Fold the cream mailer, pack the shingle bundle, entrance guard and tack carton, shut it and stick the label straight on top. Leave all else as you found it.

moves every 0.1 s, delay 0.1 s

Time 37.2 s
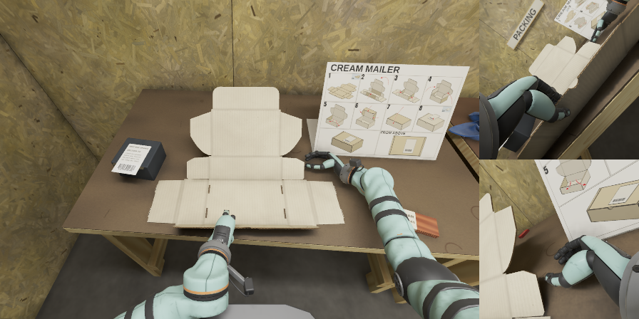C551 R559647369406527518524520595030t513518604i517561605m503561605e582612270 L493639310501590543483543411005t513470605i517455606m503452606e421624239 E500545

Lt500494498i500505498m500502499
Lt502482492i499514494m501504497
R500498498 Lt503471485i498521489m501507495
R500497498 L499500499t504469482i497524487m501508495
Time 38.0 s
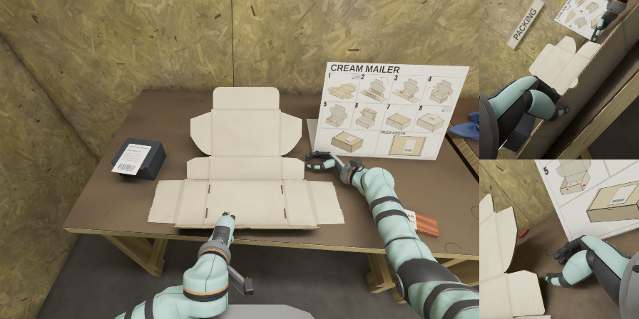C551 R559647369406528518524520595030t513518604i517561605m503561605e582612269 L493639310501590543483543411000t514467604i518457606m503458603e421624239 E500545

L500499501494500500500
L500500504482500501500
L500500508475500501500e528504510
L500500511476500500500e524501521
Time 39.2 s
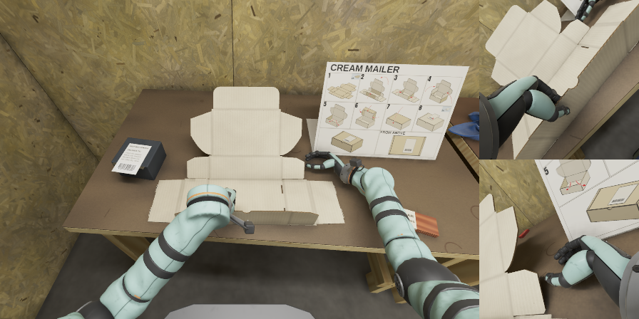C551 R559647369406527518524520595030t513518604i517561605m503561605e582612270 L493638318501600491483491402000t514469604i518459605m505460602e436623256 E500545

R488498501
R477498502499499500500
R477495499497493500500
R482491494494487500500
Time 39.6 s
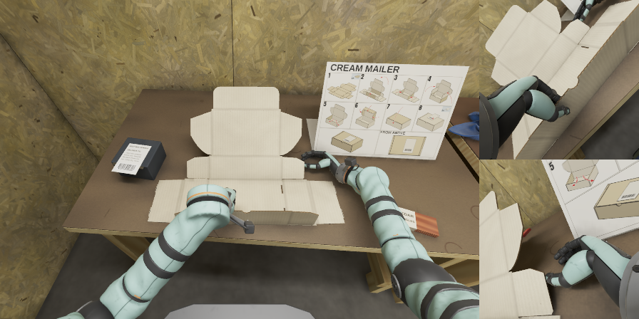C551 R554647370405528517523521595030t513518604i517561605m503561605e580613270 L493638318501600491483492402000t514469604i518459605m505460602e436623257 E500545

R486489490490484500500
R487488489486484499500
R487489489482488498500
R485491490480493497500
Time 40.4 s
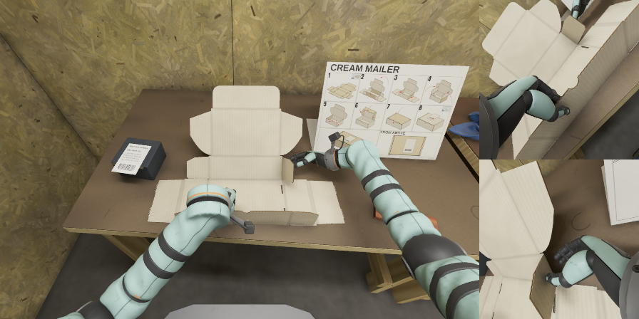C551 R539642362406527482504564577030t512518605i517561605m503561605e585605278 L493638318501600491483492402000t514469604i518459605m505460602e436623256 E500545

R477500499495506499500t502499500
R477499499498505499500
R477499499500505500500
R478499499501504500500
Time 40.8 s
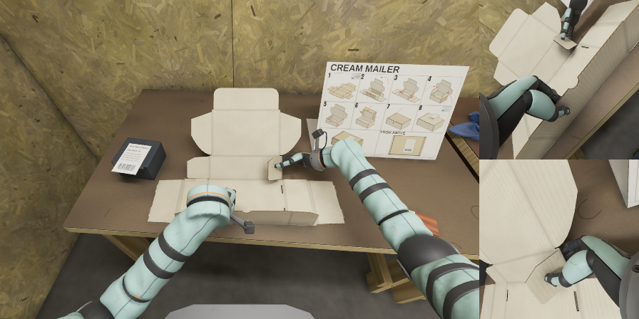C551 R530642362405528488512571569031t513517605i517561605m503561605e583606278 L493638318501600491483492402000t514469604i518459605m505460602e436623256 E500545

R486498500500502500500t500501500
R496499500500500500500i500499500
R510498499504497501500
R521497498508494501500
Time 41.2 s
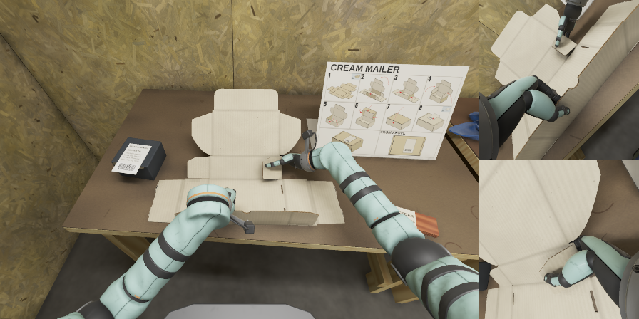C551 R524642362404528491514571569031t513517605i517561605m503561605e581607277 L493638318501600491483492402000t514469604i518459605m505460602e436623256 E500545

R525498498506494501500
R525499499502495500500t499502499
R527499501499495499500
R530498501499495499500
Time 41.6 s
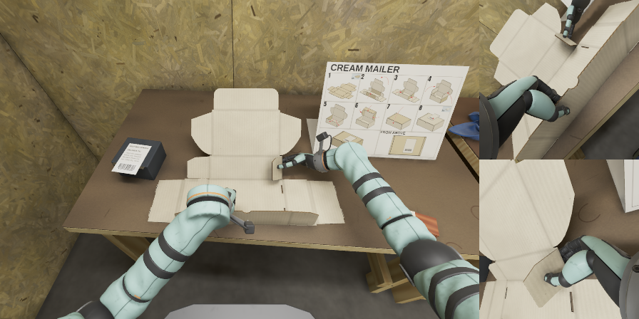C551 R534642361405527485507565575031t513517605i517561605m503561605e585606276 L493638318501600491483492402000t514469604i518459605m505460602e436623256 E500545

R531497497503495496500
R530495491508495491500t500496500i500503500m500504500
R524492484516495486500t500490500i500509500m500509500
R517490479522495482500t500485500i500514500m500514500
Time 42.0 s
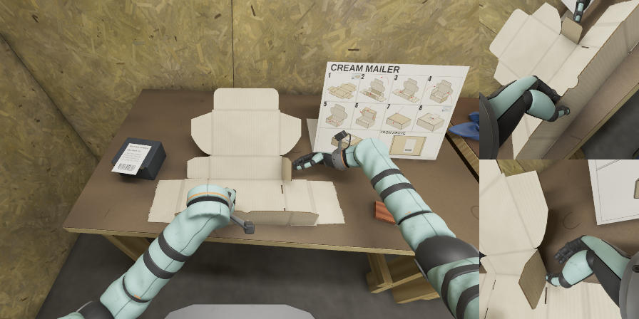C551 R548641359409535480506561579030t513518604i517561605m503562605e591603275 L493638318501600491483492402000t514469604i518459605m505460602e436623256 E500545

R512488476523494481500t500482500i500517500m500517500
R510489474523493480500t500482500i500518500m500518500
R508490472522493479500t500484499m500515500e514508462
R505491470521493477500i500508499
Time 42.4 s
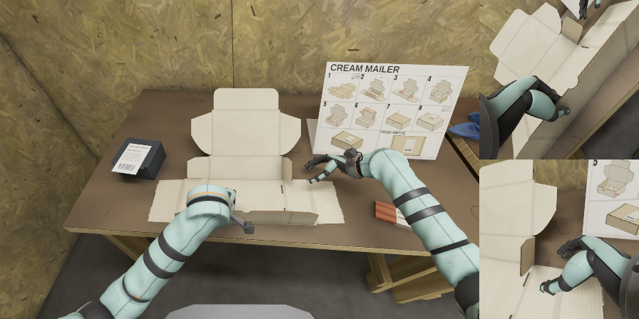C551 R556637348429570492512523597074t512496604i518584606m503583605e603608255 L493638318501600491483492402000t514469604i518459605m505460602e436623257 E500545

R503493468519493476500i500504499
R500495465517493476500
R498497460513495481500
R495500458509497487500
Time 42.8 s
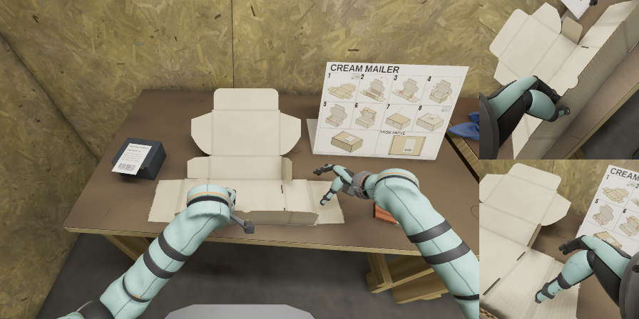C551 R558636335455589507506495600081t512489603i518589604m503589605e605609242 L493638319501600491483492402000t514469604i518459605m505460602e436623257 E500545

R481502470505498493500
R468503489
R473503511498500500500 L499506500
R483502527497500499500
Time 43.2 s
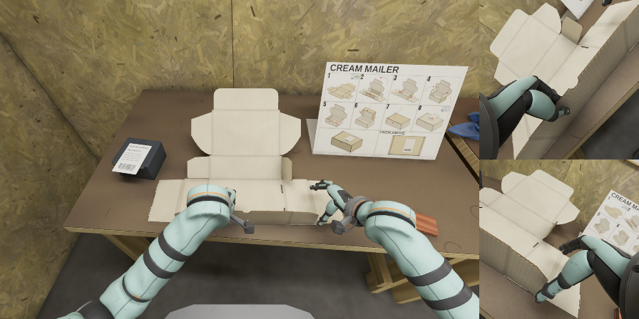C550 R549637324467593514502486599081t512489603i518589604m503589605e599615234 L493638319501600491483492402000t514469604i518459605m505460602e436623257 E500545

R487501532496500498500
R486500531496500498500
R479500526496500498500
R473500519496500497500t502502501
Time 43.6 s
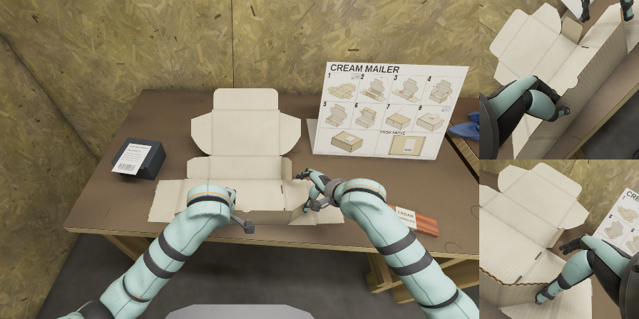C551 R544638335469594509502491600081t512488603i518589604m503589605e594616246 L493638319501600491483492402000t514469604i518459605m505460602e436623257 E500545

R468500509496500497500
R466500500496501497500t503504502
R468500490497501498500t504504502
R472500483497500498500
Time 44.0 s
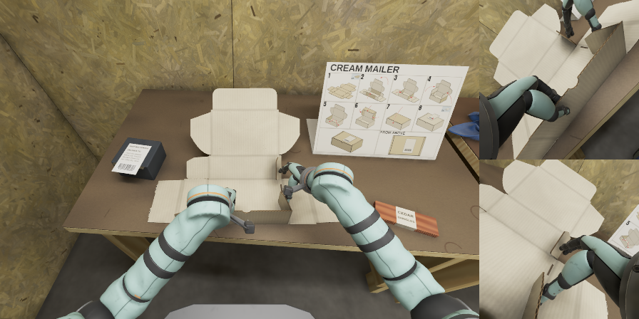C551 R529639340473596503502498600081t511489603i517590604m503589605e582618257 L493638318501600491483492402000t514469604i518459605m505460602e436623257 E500545

R483500487i501499500
R496499496t503500500
R514498508501500501500t502499500
R530498517503500503500t501498499
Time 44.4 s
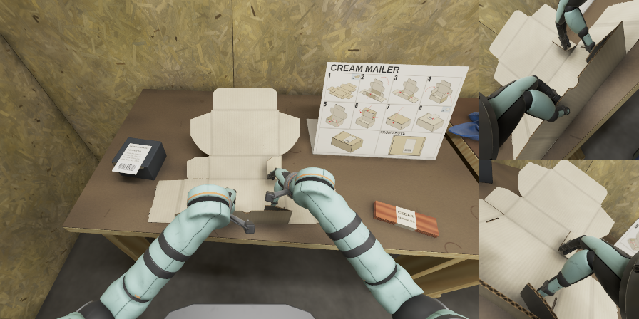C551 R524639336474597501502500600081t514493604i518588604m503589605e579620257 L493638319501600491483492402000t514469604i518459605m505460602e436623257 E500545

R541498513503502506500t500497499i500501500
R549498504503505509500t498497499
R557499498502509513500
R563501494500513517500
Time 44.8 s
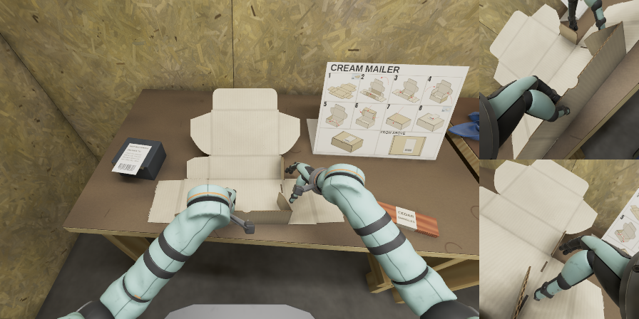C551 R544638340464593507507496600081t514489603i518589604m503589605e594616248 L493638318501600491483492402000t514469604i518459605m505460602e436623257 E500545

R565504492503513518500
R564507492508511517500
R563510493512510515500e517491461
R559510494513510513500e513490469
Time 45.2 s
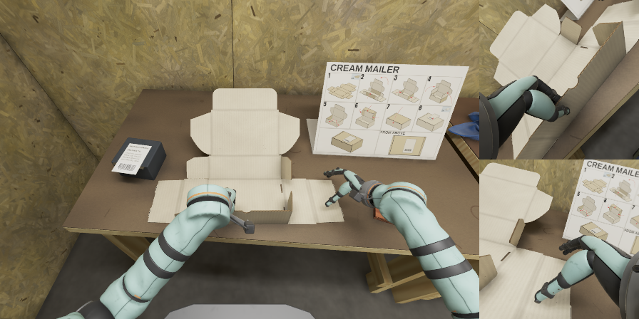C551 R572641337443579522526492596081t513489603i518589604m503589605e605611231 L493638319501600491483492402000t514469604i518459605m505460602e436623257 E500545

R536506496508507507500
hold
R499499501
R498499501500500500500
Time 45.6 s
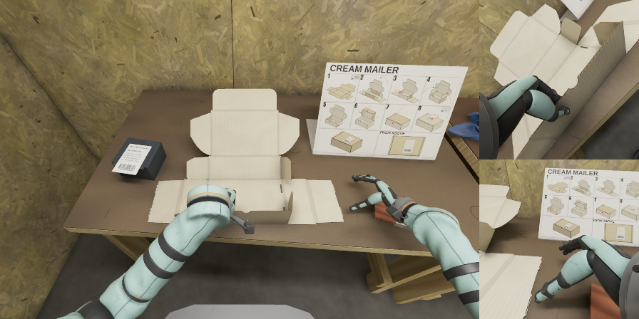C550 R584643336438571534535486593081t513489603i518589604m503589605e607609227 L493639319501600491483492402000t514469604i518459605m505460602e435623257 E500545

hold
hold
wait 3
R498498501
hold
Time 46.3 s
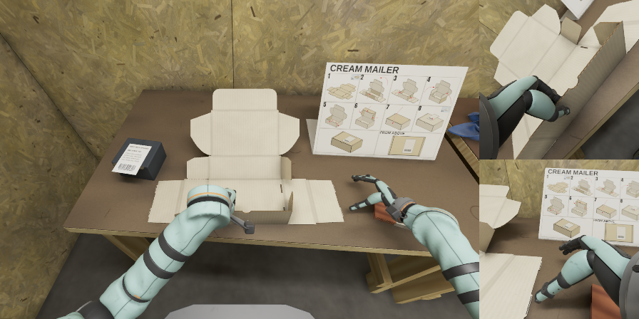C550 R584643336438571534535486593081t513489603i518589604m503589605e607610227 L493639319501600491483492402000t514469604i518459605m505460602e436623257 E500545

R499499501
hold
hold
R500506501504498500500 L499502494510500501500e478499501
R501513502508496500500 L498497490518500501500e467498499
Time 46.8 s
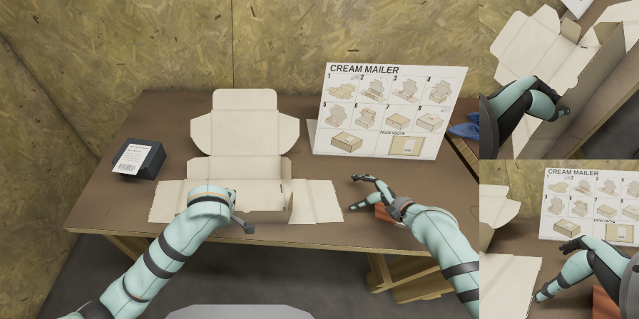C550 R584643337438571534534485593081t513489603i518589604m503589605e607610227 L493638318500600494483494402000t514469604i518459605m505460603e432623257 E500545

R501509501 L498490495510500500500e485498501
R499501499 L498482504497500500500e505496511
R488498498 L499477510488499500500e519494521
R477497499 L500477512485500500500e524493524
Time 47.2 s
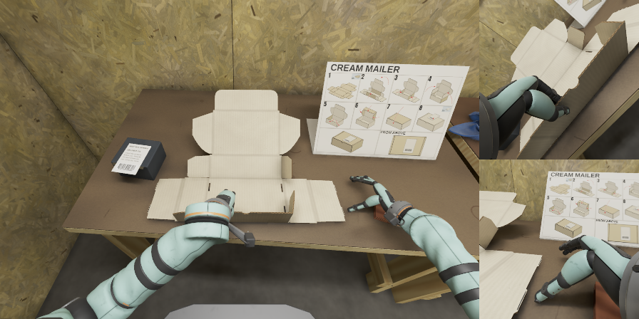C551 R585647337437568537531479593081t513489603i518589604m503589605e607609227 L493634317500600504483504401000t514468604i518458605m505459603e430622258 E500545

R472496499 L500485507490501500500e516495516
R473495499 L499495501498500500500
R481494500 L499509492508500500500
R492494500t501501500 L499519486515500500500
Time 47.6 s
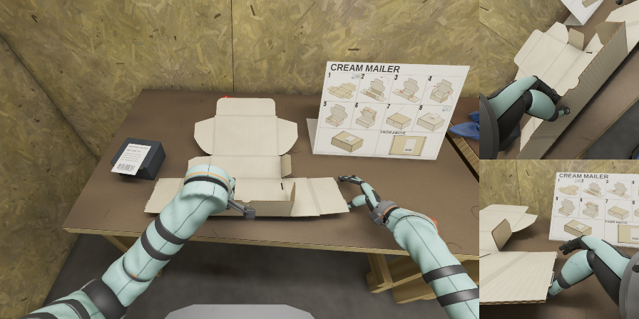C551 R573646337437568537532479593081t512489603i518589604m503589605e600614226 L493629320500600492484492402000t514468604i518458605m505459603e433620263 E500545

R497496500 L500522485512500500500
L500521489
R499499500500500500500 L500516497493500500500
Rt501499500 L499511503484500500500e510499506
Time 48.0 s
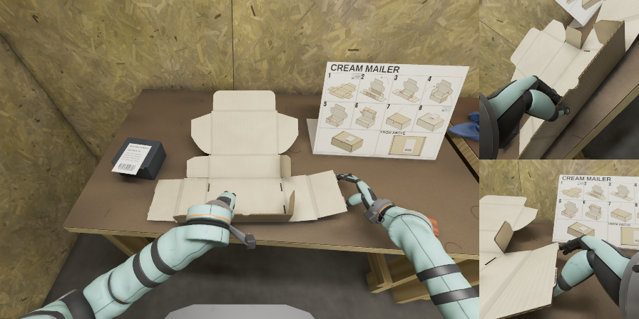C551 R572644337437568537531479593081t513490603i518590604m503589605e600615227 L493638316500600504484504401000t514468604i518458605m505459603e427621260 E500545

L499508506488501500500e507497509
L499507509496501500500
L499507506
hold
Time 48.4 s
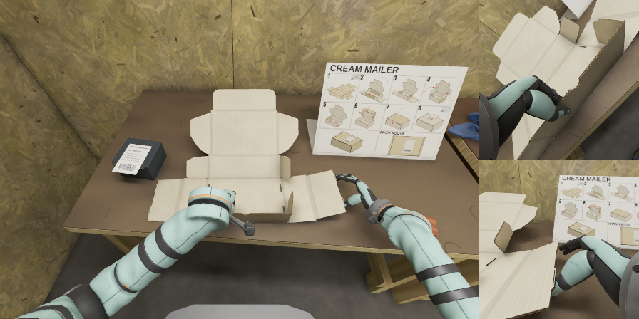C550 R572645338437568537531479593081t513489603i518589604m503589605e600615228 L493639319500600492483492402000t514469604i518459605m505460602e429620264 E500545

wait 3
Rt501501500
hold
hold
Rt500500499
hold
hold
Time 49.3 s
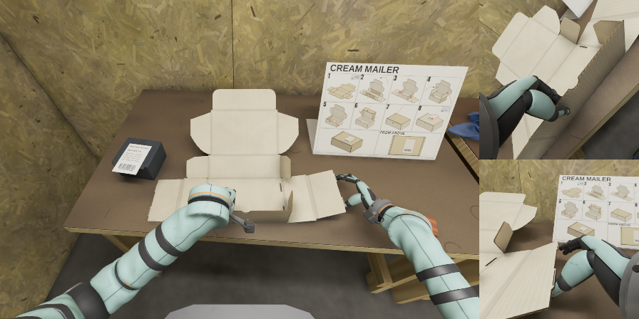C550 R572645338437568537531479593081t513491603i518589604m503589605e600615228 L493639319500600491483492402000t514469604i518459605m505460602e429620264 E500545

Rt502500500
Rt501501500
Rt501503501
R500499501500501501500t500504501
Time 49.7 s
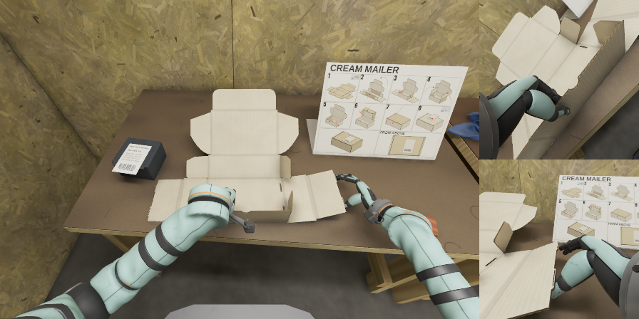C550 R572645338437568537531479593081t514491603i518589604m503589605e600615228 L493639319500600491483492402000t514469604i518459605m505460602e429620264 E500545

R500499503496506508500
R500499506493511517500
R494496513493504519500t501500500
R486494521495492517500
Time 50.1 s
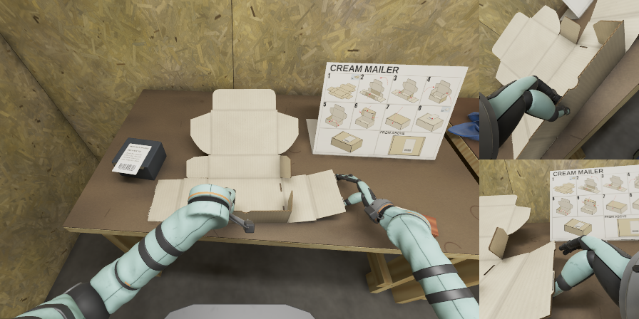C550 R572644339431561539541488590081t513495603i518589604m503589605e597617228 L493639319500600491483492402000t514469604i518459605m505460602e429620264 E500545

R481493525494486515500
R479493525492485513500
R474493523489485512500
R471494522486485511500
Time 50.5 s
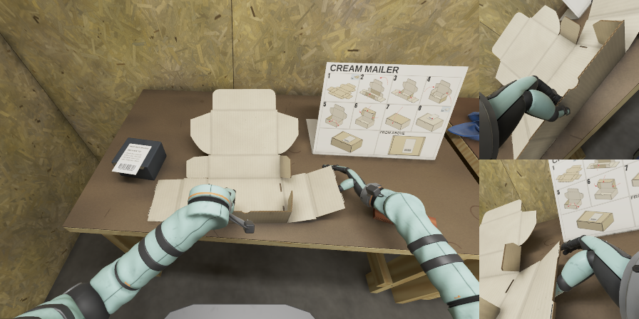C550 R563641349412544517523508597081t512494603i518589604m503589605e601611250 L493639319500600491483492402000t514469605i518460605m505461602e429620264 E500545

R470496520483487511500
R470497518481490511500
R471499516480492511500
R470500514480493511500t503501500
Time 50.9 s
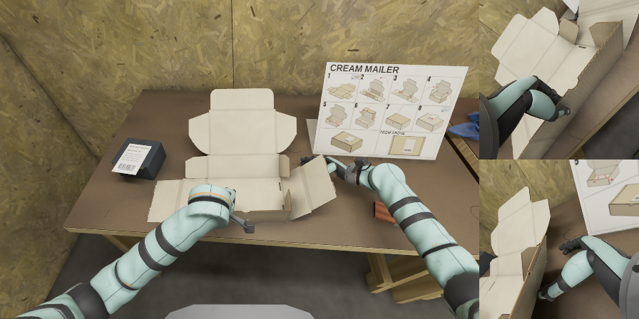C550 R551640356405530493503532595081t512493603i518589604m503589605e597607265 L493639319500600491483492402000t514469605i518460605m505461602e429620263 E500545

R470500511484490510500
R472499507491487509500
R478494499502489506500
R486490492512492502500
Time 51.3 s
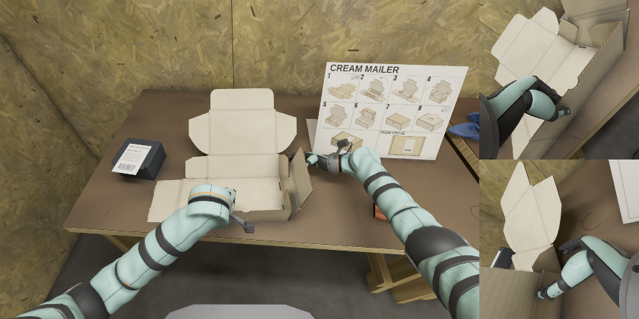C551 R537639360405508470478550584081t514494603i518589604m503589605e583601284 L493639319500600491483492402000t514469605i518460605m505461602e430620263 E500545

R494490484516496499500
R498491478515499498500t501500500
R499493476511500499500
R499496478506500500500i500498501
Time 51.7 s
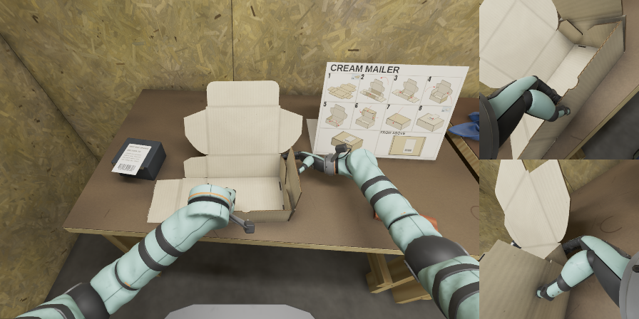C551 R535635353407516468474532591081t515494603i518591604m503589605e588607272 L493639319500600491483491402000t514469605i518460605m505461602e429620263 E500545

R498497485496501501500t499500500
R497496492486503501500i499497501
R496494498479507499500
R494494500477511497500m500496501
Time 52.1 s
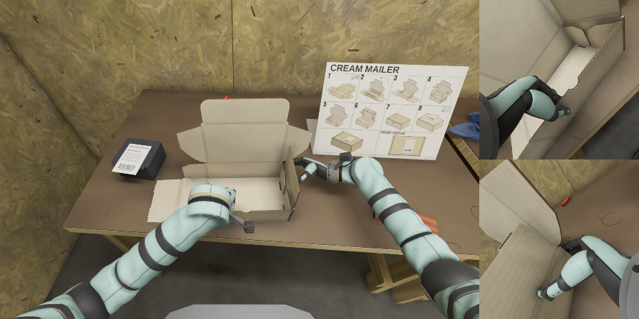C551 R534633347405513470478541588081t513494603i518589604m504593604e593608268 L493639319500600491483492402000t514469605i518460605m505461602e429620263 E500545

R492496500481517492500
R489498499487521487500i500501500m499494502
R487501496498519483500m498493502e516493492
R487505495509514480500t503501501m497493502e506501491
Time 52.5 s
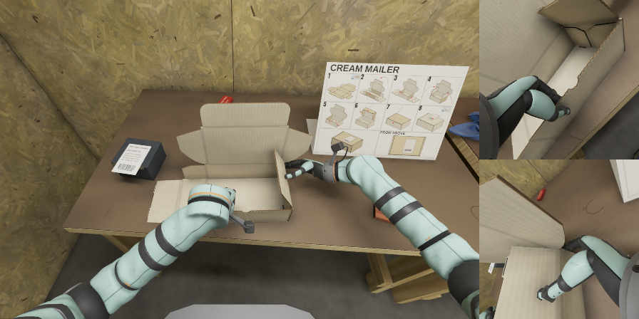C551 R532632348402518489502561579081t512493603i518589604m506593605e600604265 L493639319500600491483491402000t514469605i518459605m505461602e429620263 E500545

R490505496514506477500t502501500m497493501e500504495
R492505496515499475500
R494506498514497473500t498502500m497494500
R495506499513498472500i500497501m498496500
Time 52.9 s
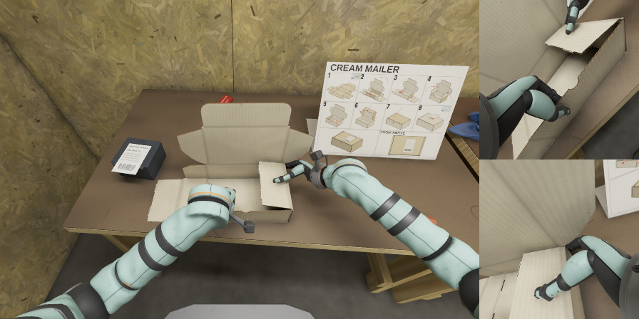C551 R529635347416554506529536588081t517493603i517592603m504588606e601605263 L493639319500600491483491402000t514469605i518460605m505461602e429620263 E500545

R497505498510503472500t496501500
R500504496507509473500t495501500i501496501
R502503495504515474500i502495502m499498500
R504503493501519475500t495502500m499500500
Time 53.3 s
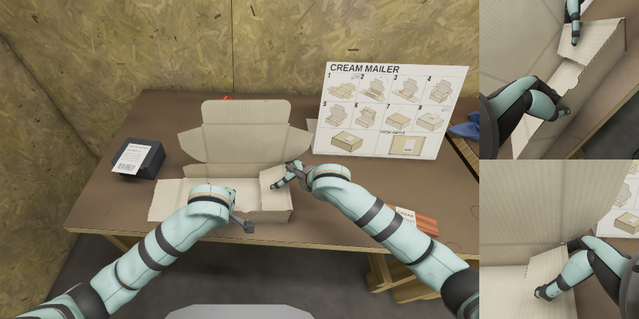C551 R530638347445581519546511588081t516492603i517591603m502586605e592611264 L493639319500600491483491402000t514469605i518460605m505461602e429620263 E500545

R504503491497520476500t494502500m501502500
R503503490493520477500t495507503m501498500
R503505488492522481500t497511503i499501500m501495500
R503508486493525486500t498510502
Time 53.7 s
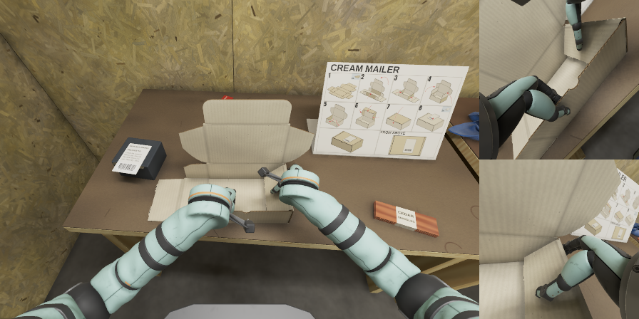C551 R533640344477594524568498573079t515494603i519586605m503587605e578616264 L493639319501600491483491402000t514469605i518460605m505461602e430620264 E500545

R503510485495529492500t498500500m501495500
R503511484497530496500i500501500m501495500
R502508489499519498500m500495500e473502492
R501503495m500495500
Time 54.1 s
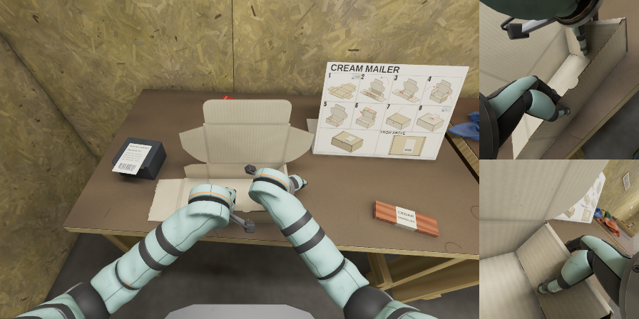C551 R535644337498598521592494540073t515498605i518588605m504580605e555621259 L493639319501600491483491402000t514469605i518460605m505461602e430620264 E500545

R501500499500501499500t498500500m500495500
Rm500495500
Rm500495500
Rm500495500
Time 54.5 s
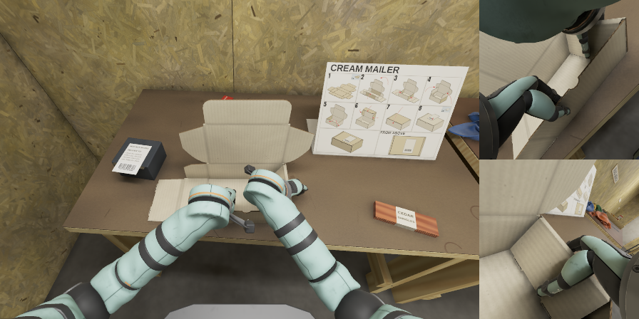C550 R535645336500598521594493534072t514495604i518587605m504573605e554621259 L493639319501600491483491402000t514469605i518460605m505461602e430620264 E500545

Rm500495500
Rm500495500
Rm500495500
Rm500495500
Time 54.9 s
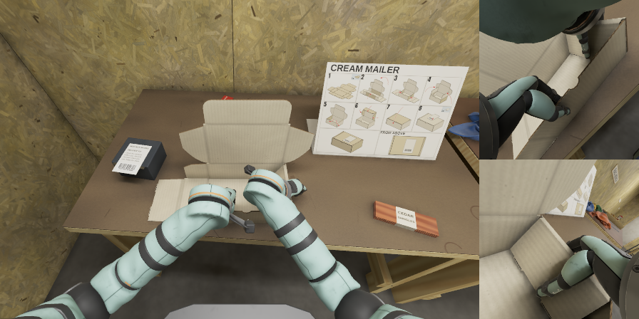C550 R535645336500598521594493534069t514495604i518587605m504567605e554621259 L493639319501600491483491402000t514469605i518460605m505461602e430620264 E500545

Rt499501500m500495500
Rm500495500
Rm500495500
Rm500495500
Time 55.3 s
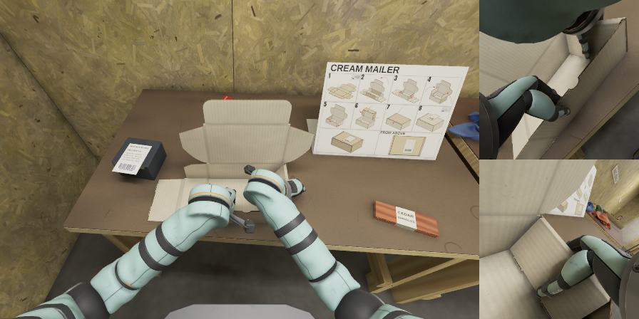C550 R535645336500598521594493534067t514495604i518587605m504561605e554621259 L493639319501600491483491402000t514469605i518460605m505461602e430620264 E500545

Rm500495500
Rm500495500
Rm500494500
Rm500494500
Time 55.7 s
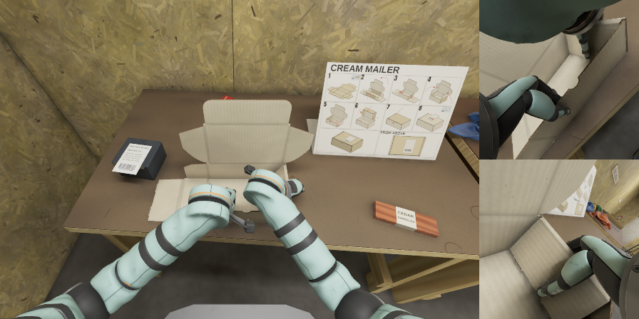C550 R535645336500598521594493534064t514495604i518587605m504556606e554621259 L493639319501600491483491402000t514469605i518460605m505461602e430620264 E500545

Rm500494500
Rm500494500
Rm500494500
Rm500494499
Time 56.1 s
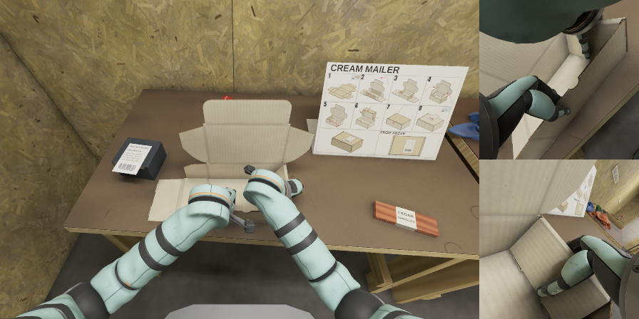C550 R535645336500598521594493534060t514495604i518587605m504547606e554621259 L493639319501600491483491402000t514469605i518460605m505461602e430620264 E500545

Rt499509501i500496501m500498498
hold
Rt499510501i500495501m500499499
Rt499508501i500498500m500497499
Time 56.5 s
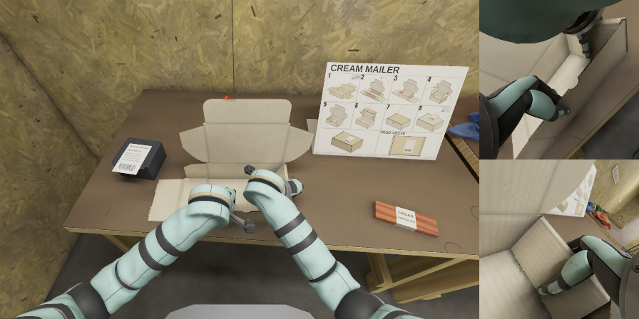C551 R535645336500598521594493534053t514498605i518582606m504545604e554621259 L493639319501600491483491402000t514469605i518460605m505461602e430620264 E500545

Rt499508501i500499500
Rt500508501i500500499m500496499
Rt500508501i500501500
Rt500508500i500501500m500496498
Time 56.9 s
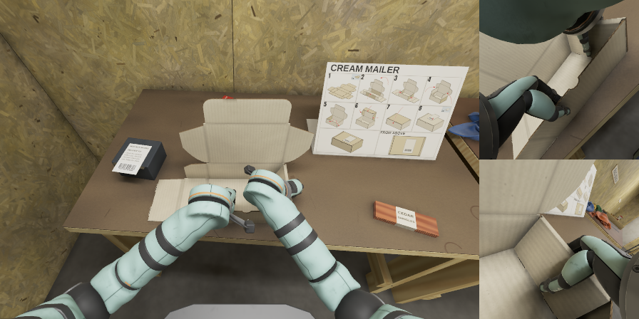C550 R535645336500598521594492534044t513503606i517575608m503544605e554621259 L493639319501600491483491402000t514469605i518460605m505461602e430620264 E500545

Rt500508500i500500499
Rt500508500i500498500m500496498
Rt500508500i500497500m501494498
Rt500510499i500496500m501493497
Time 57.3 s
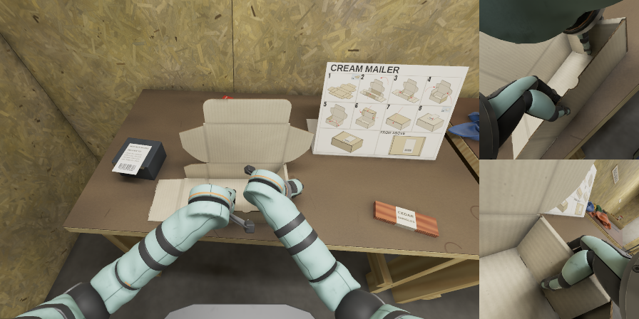C551 R535645336500598521594492534039t514507606i517575607m503543604e554621259 L493639319501600491483491402000t514469605i518460605m505461602e430620264 E500545

Rt500511499i500496500
Rt500512498i500496499m500492496
Rt500515498i500494499m500489496
Rt500517497i500493498m501487495
Rt500520497i500492498m501486495
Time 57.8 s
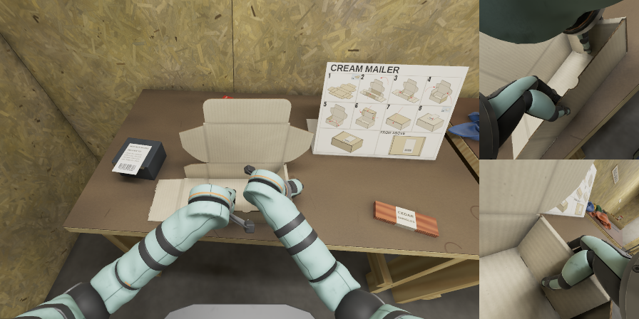C550 R535645336500598521594492534032t514510605i517567607m504543606e554621259 L493639319501600491483491402000t514469605i518460605m505461602e430620264 E500545

Rt500525495i500488497m501485493
Rt500526494
Rt500527494i500492498m502484491
Rt500528493i500495498
